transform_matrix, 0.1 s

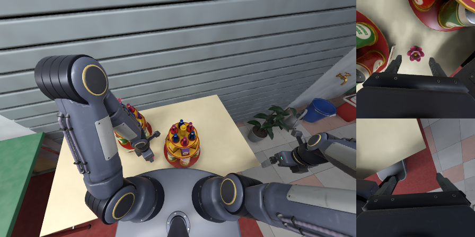R 177 -439 221, 0 0 -100, -7 -100 0, 110. L 269 169 91, 0 0 -100, -81 -58 0, 74. Base. Head 0 56. Camera 42 -1 795, 56 0 -83, 0 -100 0
right matrix: 0.997 -0.071 -0.002 0.177 -0.071 -0.998 0.001 -0.439 -0.002 -0.001 -1.000 0.221; gripper: 0.110
left matrix: 0.584 -0.812 -0.002 0.269 -0.812 -0.584 0.002 0.169 -0.003 0.000 -1.000 0.091; gripper: 0.074
base: 0.000 0.000 0.000
head: 0.000 0.979

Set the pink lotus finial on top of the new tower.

right matrix: 0.997 -0.071 -0.002 0.177 -0.071 -0.997 0.001 -0.439 -0.002 -0.001 -1.000 0.221
left matrix: 0.586 -0.810 -0.001 0.270 -0.810 -0.586 0.003 0.169 -0.003 -0.001 -1.000 0.089
head: -0.001 0.978
